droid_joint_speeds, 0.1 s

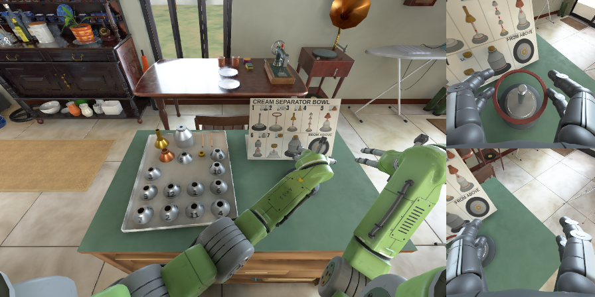R joints 40 -17 72 83 39 -115 128, 479 -530 249, 54 -45 -71, -64 -77 0, 126, tips 18 -74 147, 18 74 147, -18 74 147, -18 -74 147. L joints -53 29 42 32 -5 -60 132, 591 -361 167, 69 -44 -58, -54 -84 0, 90, tips 18 53 146, 18 -53 146, -18 -54 146, -18 54 146. Torso joints 743. Base. Camera 114 -4 711, 70 0 -72, 0 -100 0

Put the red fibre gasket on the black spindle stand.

[0.00, 0.00, 0.00, 0.00, 0.00, 0.00, 0.00, 0.00, 0.000, 0.000, 0.000, 0.000, 0.000, 0.000, 0.000, 0.000, 0.000, 0.000, 0.000, 0.000, -0.03, 0.13, -0.42, -0.12, -0.31, 0.44, 0.12, 0.28, 0.000, 0.000, 0.000, 0.000, 0.000, 0.000, 0.000, 0.000, 0.000, 0.000, 0.000, 0.000, 0.000, 0.000, 0.000, 0.00]
